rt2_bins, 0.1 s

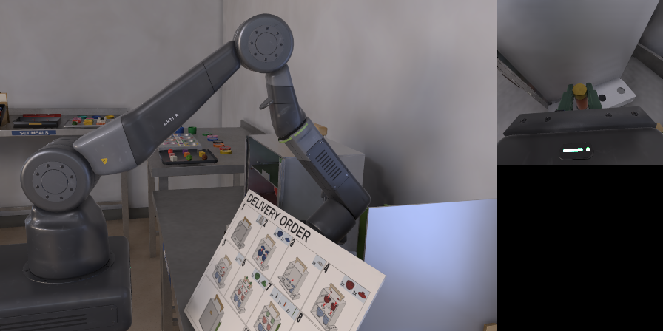R 623 96 869, 27 82 -50, 95 -31 0, 23. Base. Camera 169 -844 1306, 27 93 -24, 96 -27 3

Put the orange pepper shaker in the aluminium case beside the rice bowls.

0 128 128 126 128 128 128 255 128 128 128
